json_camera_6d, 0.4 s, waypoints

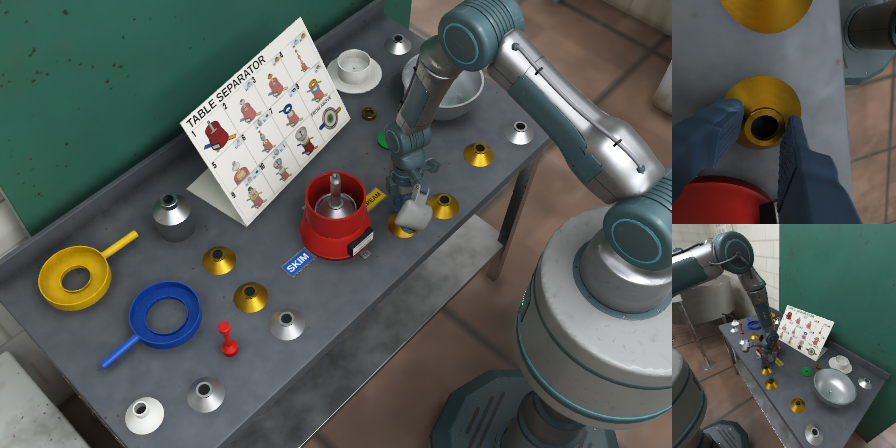R 163 -7 1715, 6 71 70, 26 66 -70, 35. Base. Camera 1442, 0 -57 -82
{"arm": {"position": [0.163, -0.007, 1.715], "rotation": [0.963, -0.226, 0.150, 0.264, 0.662, -0.702], "gripper": 0.035}, "base": [0.000, 0.000, 0.000]}

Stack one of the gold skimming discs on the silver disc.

{"arm": {"position": [0.161, -0.005, 1.717], "rotation": [0.999, -0.027, 0.021, 0.034, 0.689, -0.724], "gripper": 0.035}, "base": [0.000, 0.000, 0.000]}
